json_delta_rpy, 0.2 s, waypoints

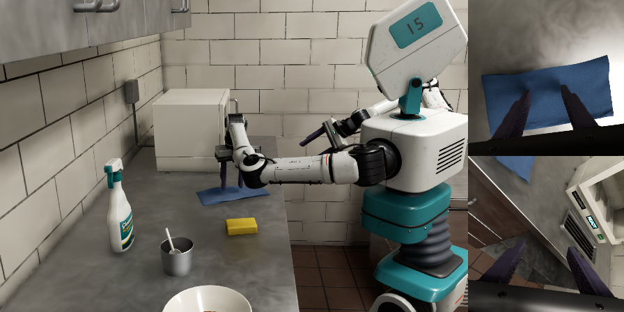R 538 -134 104, 71 32 -63, 70 -30 64, 80. L 618 208 34, 15 -7 -99, -40 -92 0, 56. Camera -491 1180 650, 71 -63 -32, -67 -75 -1

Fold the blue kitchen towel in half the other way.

{"right": {"position": {"x": 0.0, "y": -0.1, "z": 0.0}}, "left": {"position": {"x": -0.7, "y": 0.7, "z": -13.5}, "rotation": {"roll": 0.0, "pitch": -0.1, "yaw": 0.5}}}
